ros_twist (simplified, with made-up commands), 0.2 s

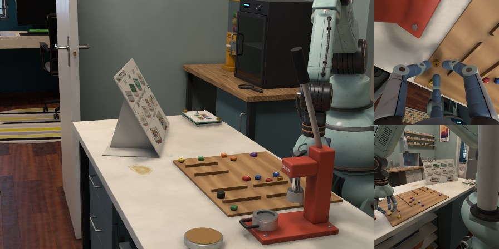R 329 385 45, 0 -1 -100, 11 -99 1, 28, tips 0 -22 147, 19 11 147, -19 11 146. Base. Camera 1094 1587 590, -32 -91 -26, -95 32 2

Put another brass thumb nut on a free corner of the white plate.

twist: {linear: {x: -0.001, y: 0.000, z: -0.049}, angular: {x: 0.00, y: 0.00, z: 0.00}}
gripper: {position: 0.029}
thumb: {thumb_x: 0.000, thumb_y: 0.000, thumb_z: 0.000}
index: {index_x: 0.000, index_y: 0.000, index_z: 0.000}
middle: {middle_x: 0.000, middle_y: 0.000, middle_z: 0.000}
cmd_vel: {linear: {x: 0.000, y: 0.000}, angular: {z: 0.00}}
